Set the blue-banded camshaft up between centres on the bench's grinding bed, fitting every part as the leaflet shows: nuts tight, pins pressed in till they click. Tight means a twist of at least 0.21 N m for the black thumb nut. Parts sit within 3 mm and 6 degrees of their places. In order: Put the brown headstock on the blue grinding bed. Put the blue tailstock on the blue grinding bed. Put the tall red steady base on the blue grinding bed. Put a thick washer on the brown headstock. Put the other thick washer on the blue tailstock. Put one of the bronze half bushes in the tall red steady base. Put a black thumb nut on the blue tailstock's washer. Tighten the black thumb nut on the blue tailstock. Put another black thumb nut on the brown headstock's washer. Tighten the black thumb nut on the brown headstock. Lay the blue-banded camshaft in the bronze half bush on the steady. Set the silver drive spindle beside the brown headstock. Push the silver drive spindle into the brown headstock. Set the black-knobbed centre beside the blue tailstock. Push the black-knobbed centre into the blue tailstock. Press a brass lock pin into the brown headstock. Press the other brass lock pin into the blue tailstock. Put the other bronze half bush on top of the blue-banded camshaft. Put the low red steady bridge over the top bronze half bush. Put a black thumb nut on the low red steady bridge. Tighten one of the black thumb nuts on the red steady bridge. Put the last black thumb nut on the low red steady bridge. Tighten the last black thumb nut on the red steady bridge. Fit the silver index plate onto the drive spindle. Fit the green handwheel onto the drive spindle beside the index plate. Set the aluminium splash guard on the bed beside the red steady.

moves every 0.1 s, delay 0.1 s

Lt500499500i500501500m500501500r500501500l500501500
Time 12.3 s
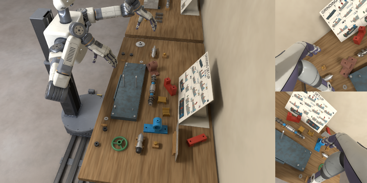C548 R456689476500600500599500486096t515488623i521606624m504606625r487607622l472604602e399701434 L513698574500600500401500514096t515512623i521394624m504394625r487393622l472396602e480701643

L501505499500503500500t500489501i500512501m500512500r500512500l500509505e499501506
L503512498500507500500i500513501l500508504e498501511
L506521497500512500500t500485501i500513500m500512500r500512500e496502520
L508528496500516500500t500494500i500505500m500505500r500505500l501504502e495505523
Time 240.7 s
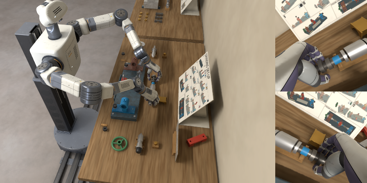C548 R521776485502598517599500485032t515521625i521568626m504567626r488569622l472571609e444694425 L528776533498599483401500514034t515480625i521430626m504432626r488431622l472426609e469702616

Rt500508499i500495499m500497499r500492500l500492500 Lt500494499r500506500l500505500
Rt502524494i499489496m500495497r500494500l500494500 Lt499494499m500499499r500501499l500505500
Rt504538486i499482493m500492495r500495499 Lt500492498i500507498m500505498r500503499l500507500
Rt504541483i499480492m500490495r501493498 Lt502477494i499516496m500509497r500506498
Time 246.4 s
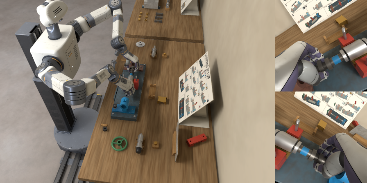C548 R483760490502599516599501486025t515525624i521566626m504563626r487567622l472561609e430680414 L490761539497598482401500516022t515474624i522438625m504434625r488434622l472439609e459691632

R498500500
R499500500 L499499501
hold
Rt502537485
R499498500 L500497500500500500500
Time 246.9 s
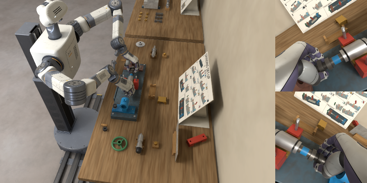C548 R483761490502599516599501486025t515525624i521566626m504563626r487567622l472561609e430681414 L490761539497598482401500516022t515474624i522439625m504434625r488434622l472439609e459692632

Lt508461482l501502500
hold
hold
R499498500500500500500 L499497500500500500500
hold
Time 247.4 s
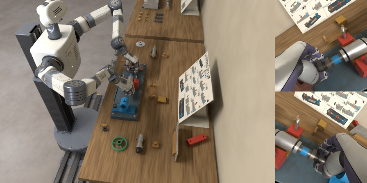C548 R483761490501599516599501486025t515525624i521566626m504563626r487567622l472561609e430681414 L490761539497598482401501517022t516474624i522438625m504434625r488434622l472440609e459692632

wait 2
Rt501536486i499477491r501492497 Lt507462483i498514495m501513495l501500500
R499499500t500518495i499489497m500497499r501495498 L500500500t503481494i499507498m500506498r500503499l501500500
Rt500499500i500501500m500501500r500501500 Lt500501500i500499500m500500501r500499500l500499500
Rt500498500i500502500m500502500r500502500l500503500 Lt500502500i500498500m500498500r500498500l500498500
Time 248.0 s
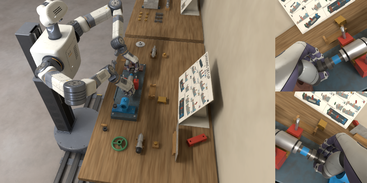C548 R483761490501599516599501486026t515524624i521567626m504563626r487567622l472561609e430681414 L490761539498598482402501518024t516475624i522438625m504434626r487433622l473439609e459692632

Rt500496500i500504500m500504500r500504500l500505500 Lt500504500i500496500m500496500r500496500l500497500
Rt500491500i500510500m500514500r500507500l500516500 Lt500510499i500487500m500489499r501493500l499485500
Rt500484500i500520499m501523499r500514500l501521501 Lt500517499i500475500m501483499r500486500l498478501
Rt500488500i500513499r500513500l499518500 Lt500513500i499472500r500487500l499481500
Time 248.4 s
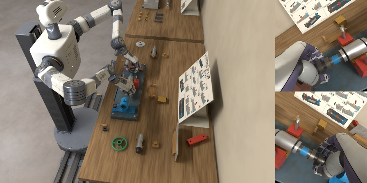C548 R483760490502599516599501486048t515515624i521579626m504577626r487576622l472577610e430681414 L490761538498598482401501517046t515485624i522425625m504422625r488425622l471425610e459692632

Rt500494500i500506499m500509499l501510499 Lt500507501i499486500m500493500r500490500l502489499
Ri500499500m500501500 Lt500501500i499500500
Rm500498500 L499500500t500499500r500498500l501498500
Li500504500l500499500
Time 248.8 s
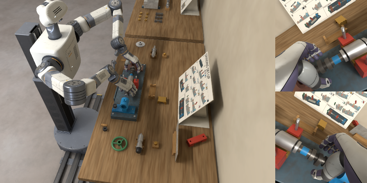C548 R483760490501599516599501486061t515509624i521585625m504585625r487584622l473586609e430681414 L490761539497598482401501517062t515491624i521414625m504415625r488415622l473414609e459692632

hold
R500496500 L500496501500498500500
R500490501500501499500 L500489501499498501500
R500482501 L500481501
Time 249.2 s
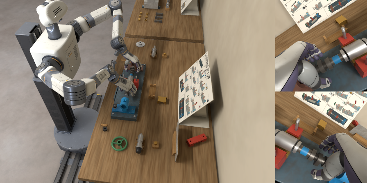C548 R483759490502599516599500486061t515509624i521584625m504585625r487584622l473587609e429680414 L490760539497598482401500515061t515491624i521415625m504415625r488415622l472413609e459691632

R499476501 L500476500
R500476500 L500477500
R500480500 L500481500
R500488499 L500488500
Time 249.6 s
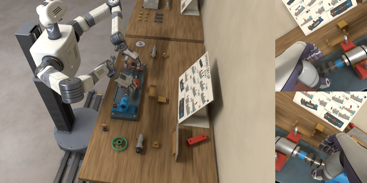C548 R483750491503599516599500485061t515509624i521584625m504585625r487584622l473587609e427676413 L490751539497598481401500515061t515491624i521415625m504415625r488415622l472413609e457687634

L500494500
R500499500
hold
hold
hold
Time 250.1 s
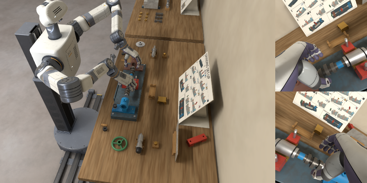C548 R483749491502599516599500485061t515509624i521584625m504585625r487584622l473587609e426675413 L490749539497598481401500515061t515491624i521415625m504415625r488415622l472413609e457687634

hold
L500501499
L500502499
hold
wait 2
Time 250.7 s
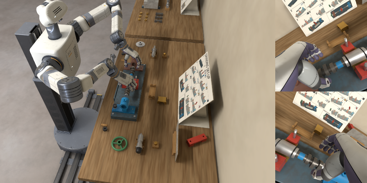C548 R483749491502599516599500485061t515509624i521584625m504585625r487584622l473587609e426675413 L490750539497598481401500515061t515491624i521415625m504415625r488415622l472413609e457687633

hold
Lt500503501i500497501m500499500r500502499
Lt500509501i501492502m501493501r500517494l501509501
Lt500516500i502484501m502485501r501536478l505533493
Lt500517498i502486499m502481500r502541455l507547470
Lt500512498i501489498m502486499r502526453l504535455
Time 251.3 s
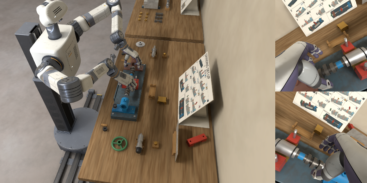C548 R483749491502599516599500485061t515509624i521584625m504585625r487584622l473587609e426675413 L490750539497598481401500515090t515506625i523400626m505401627r489452598l477448601e457687633

Lr501508469l502513460
Ll500501482
Li500499500r500499497
L501498501t500494501i500506501m500507500l500500497e499496498
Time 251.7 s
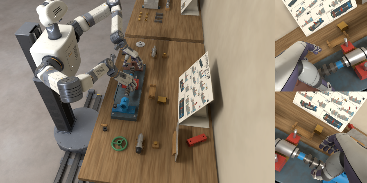C548 R483749491502599516599500485061t515509624i521584625m504585625r487584622l473587609e426675413 L490750539497598481401500515096t515512623i523395624m507394625r490460567l479462563e457687633

L503488505t500489501i500512501m500512500r500500499e494491503
L507481512501499499500t500487501i500511500m500511500
L516484528502499499500t500487500m500512500
L523495542504500500500t500488500i501508499m500512500
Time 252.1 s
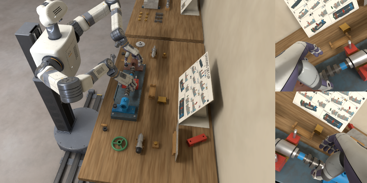C548 R483749490503599516599500485061t515509624i521584625m504585625r487584622l473587609e426675413 L492745543498598482401501514075t515498624i523408625m507407625r490460566l478461560e453684637

L529502551504500500500t500488500i501512500m500512500
L530505553504500500500t500494500i500511500m500505500e475510528
L530505552504500499500t500496500i500505500m500505500e476509525
L529504552504500499500t500497500e478509521
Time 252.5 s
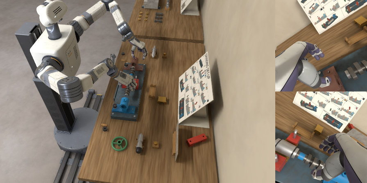C548 R483749491503599516599500485061t515509624i521584625m504585625r487584622l473587609e426675413 L504746564498599487401500514054t515488624i524420625m507418626r490460566l478461560e444688648

L529504552504500499500t501485498i499506499m500509498r500500498l501499498e480509518
L530505553504500499500t500495500i500504500m500503499r500500499l501500499
L530505552504500499500t500502500i500500501m500499500r500500501
L530505553504499499500i500497501r500500501l500500501
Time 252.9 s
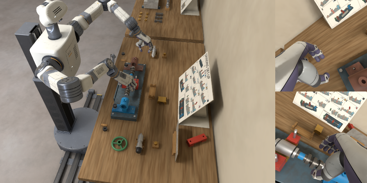C548 R483749491502599516599500485061t515509624i521584625m504585625r487584622l473587609e426675413 L516748585499600493401500515043t515481624i524423625m507423625r490460565l479461559e437692654

L529505551504500499500i500498500
L529506552504500499500e495504504
L527512548504500499500
L524519543
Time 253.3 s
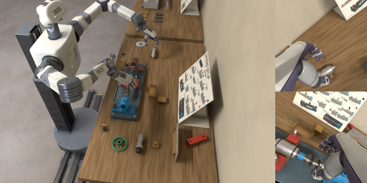C548 R483749491503599516599500485061t515509624i521584625m504585625r487584622l473587609e426675413 L527750605500600498401500515049t515485624i524421625m507421625r490460566l479461560e435694656

L517529531502500500500
L511534520502500500500
L506533509
L502526503
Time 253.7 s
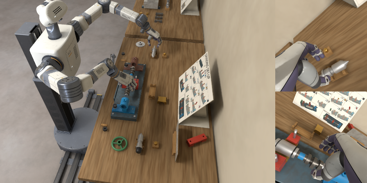C548 R483749491502599516599500485061t515509624i521584625m504585625r487584622l473587609e426675413 L532763614499600500401499515049t515485624i524421625m507421625r490460566l479461560e436698656

L500514500
hold
hold
L500500500
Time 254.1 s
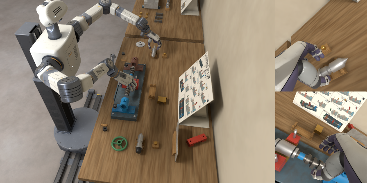C548 R483749491502599516599500485061t515509624i521584625m504585625r487584622l473587609e426675413 L532766614500600500401500515049t515485624i524421625m507421625r490460566l479461560e437699656

hold
L501505500
L501512500e503501498
L500520500e505502497
L500524500e505504497
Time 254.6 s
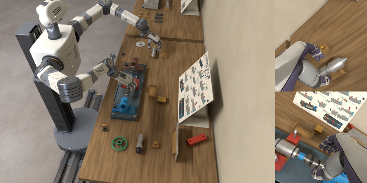C548 R483749491503599516599500485061t515509624i521584625m504585625r487584622l473587609e426675413 L532770614500600500401500515049t515485624i524421625m507421625r490460566l479461560e438700655

L500523499e503505498
L500519500e505505497
L500511500500499499500
hold
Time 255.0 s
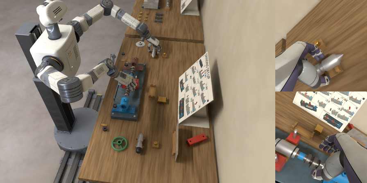C548 R483749491502599516599500485061t515509624i521584625m504585625r487584622l473587609e426675413 L532778614500600500401500514049t515485624i524421625m507421625r490460566l479461560e439702654

L499502500
hold
hold
Lt500494500i500505500m500505500
hold
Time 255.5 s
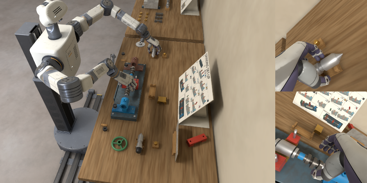C548 R483749491502599516599500485061t515509624i521584625m504585625r487584622l473587609e426675413 L532778614500600500401500514048t515484624i524422625m507422625r490460566l479461560e439702654

Li500505500m500505500
Lt500496500i500505500m500499500
Lt500497500i500505500
Lt500497500i500505500
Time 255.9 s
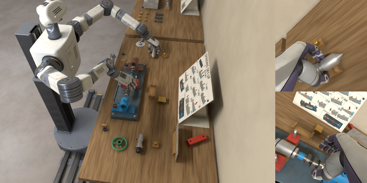C548 R483749491502599516599500485061t515509624i521584625m504585625r487584622l473587609e426675413 L532778614500600500401500514037t515478624i524429626m507424625r490460566l479461560e439702654

Lt500496500i500505500
Li500505500
Lt499496500i500501500
Lt499496500
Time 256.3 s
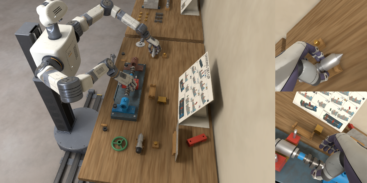C548 R483749491502599516599500485061t515509624i521584625m504585625r487584622l473587609e426675413 L532778614500600500401500514032t515474624i524432626m507423625r490460566l479461560e439702654

Lt500496500
Lt500496500
Lt500499500
Lt501486496i499509498m499508498r500500499l500500499
Lt503472489i498517495m499515496r500500497l501500497
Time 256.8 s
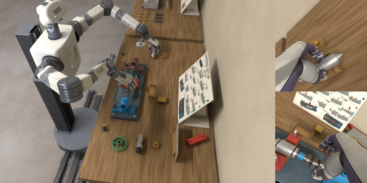C548 R483749491502599516599500485061t515509624i521584625m504585625r487584622l473587609e426675413 L532778614500600500401500514029t515471624i524431626m507423625r490460566l479461560e439702654

Lt505463482i497522492m499519493
Li497522492m499512496r500500497l501499497
Lt506464483i497524491m499511497r500500497l501500497
Lt506465483l501500498
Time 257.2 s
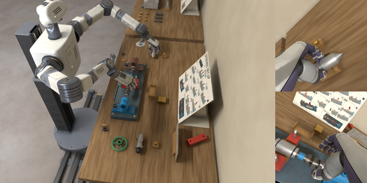C548 R483749491502599516599500485061t515509624i521584625m504585625r487584622l473587609e426675413 L532778614500600500401500514020t514467623i523433625m506431623r490460563l479460556e439702654

Li498525491r500500497l500500498
Ll500500498
hold
L501491500t505464482i495524491r500499497l500499498
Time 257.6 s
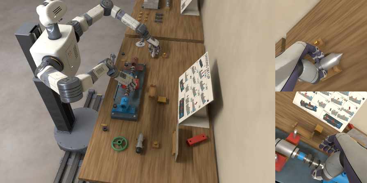C548 R483749491502599516599500485061t515509624i521584625m504585625r487584622l473587609e426675413 L532778614500600500401500514020t515468624i526433626m506432624r490460559l479460554e439702654

L501480500
L493469496
L479466488
L464469479501501500500t508465483r500499499l500499499
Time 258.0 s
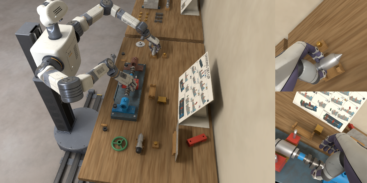C548 R483749491502599516599500485061t515509624i521584625m504585625r487584622l473587609e426675413 L531771613500600500401500514020t513467623i523433626m505431624r490459557l478459552e435700657

L454478475
L449485472501500500500
L448490472501500500500r499498499e478501511
L451491470501500500500e485499507
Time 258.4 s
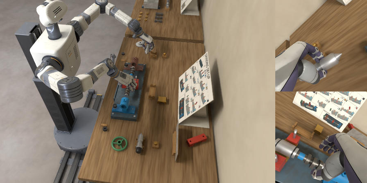C548 R483749491502599516599500485061t515509624i521584625m504585625r487584622l473587609e426675413 L513764604501600501401500514020t514467623i523433626m505431624r490458556l478458551e426701662

L456492469
L468494469501500501500
L483496473
L494498481
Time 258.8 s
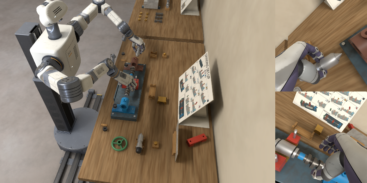C548 R483749491502599516599500485061t515509624i521584625m504585625r487584622l473587609e426675413 L498762592501600503401500514020t514467623i523433626m505431624r490457556l478458551e426700662

L498499490
hold
hold
hold
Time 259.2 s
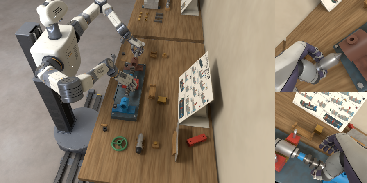C548 R483749491502599516599500485061t515509624i521584625m504585625r487584622l473587609e426675413 L497762589500600503401500514020t514467623i523433626m505431624r490457556l478458551e428699661

hold
L499498497
L499498495
L498497493501499499500
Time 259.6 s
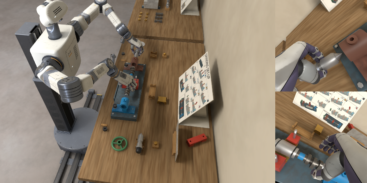C548 R483749491502599516599500485061t515509624i521584625m504585625r487584622l473587609e426675413 L497762588500600503401500514020t514467623i523433626m505431624r490457556l478458551e429699660

L498497493
L498498493
L498498493501500500500
L498498493
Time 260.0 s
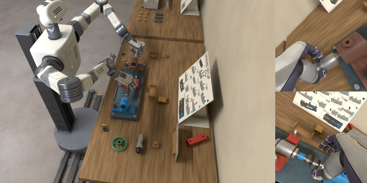C548 R483749491502599516599500485061t515509624i521584625m504585625r487584622l473587609e426675413 L497762586501600504401500513020t514467623i523433626m505431624r490457556l478458551e431698659

L498498493
L498498494501499500500
L498498494
L498497494
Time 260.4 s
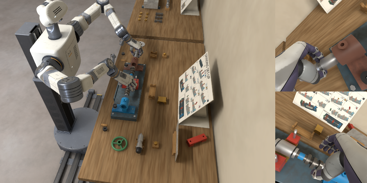C548 R483749491502599516599500485061t515509624i521584625m504585625r487584622l473587609e426675413 L496762583500600505401500512020t514467623i523433626m505431624r490457556l478458551e434698657

L499498494
L499498494
L499498494
L499498494
